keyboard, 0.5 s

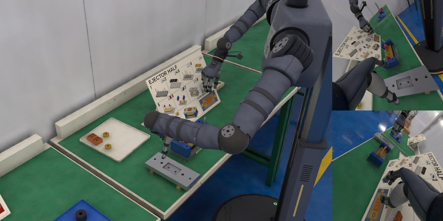R 227 972 1609, 0 100 -1, -63 -1 -77, 39, tips 15 20 124, 24 74 126, 6 74 125, -10 40 66, -22 39 60. L 17 971 1158, 0 100 1, -44 1 -90, 96, tips 15 12 123, 24 -102 126, 6 -107 126, -10 -40 66, -21 -39 60. Base. Camera 1115, 0 57 82, 100 0 0

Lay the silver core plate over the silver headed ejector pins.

R> w1 x1 L> d5 f75 s4 e11
